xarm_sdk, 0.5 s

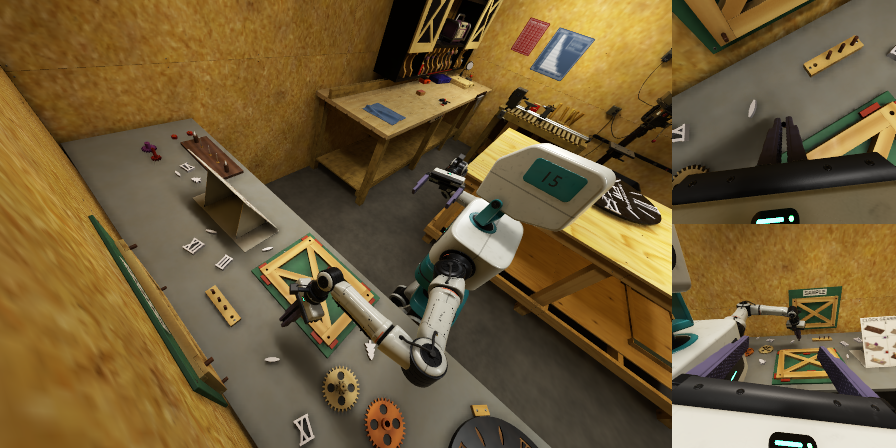R 270 14 387, -4 99 -16, 98 1 -21, 128. L 349 654 96, 18 43 -89, 92 -39 1, 9. Base. Camera 163 860 930, 33 -59 -74, -72 -67 21
right.set_servo_cartesian([269.7, 14.0, 387.2, -127.0, -74.5, 38.4])
right.set_gripper_position(850)
left.set_servo_cartesian([349.1, 654.1, 96.2, 179.5, -27.6, 67.5])
left.set_gripper_position(57)
base.move(0.0, 0.0, 0.0)

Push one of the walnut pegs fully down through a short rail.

right.set_servo_cartesian([269.6, 13.9, 387.0, -127.4, -74.5, 38.6])
left.set_servo_cartesian([248.9, 586.0, 95.8, 180.0, -27.0, 79.2])
left.set_gripper_position(1)
base.move(-0.2, 0.0, 0.0)
